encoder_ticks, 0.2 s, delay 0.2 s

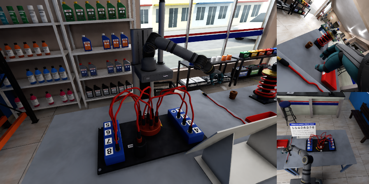R joints 16 61 59 84 -1 32 -75, 500 327 139, 6 24 -97, 2 97 24, 28, tips 12 19 105, 17 59 105, 4 60 106. Torso joints 571. Base. Camera 1155 -344 531, -86 19 -48, 24 97 -5
2226,2744,2715,2999,2032,2412,1193,28,12,19,105,17,59,105,4,60,106,571,0,0,2048

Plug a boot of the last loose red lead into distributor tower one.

2107,2816,2612,2919,1950,2485,1307,29,12,19,105,17,60,105,4,60,106,570,0,0,2048
